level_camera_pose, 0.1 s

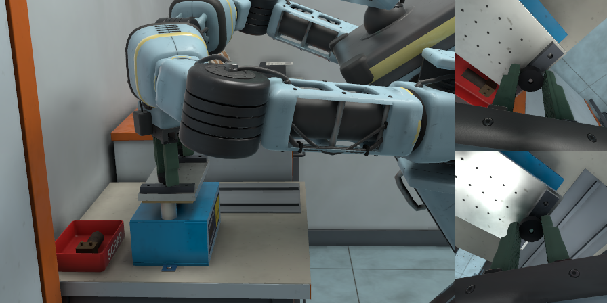R -98 332 1204, -1 100 0, -66 0 75, 27. L -111 333 1038, 2 100 1, 44 0 -90, 29. Base. Camera 1290, -1 27 96, 100 4 0
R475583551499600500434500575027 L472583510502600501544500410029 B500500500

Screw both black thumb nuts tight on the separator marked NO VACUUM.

R476583551499600500479500598000 L472583509501600501495501400000
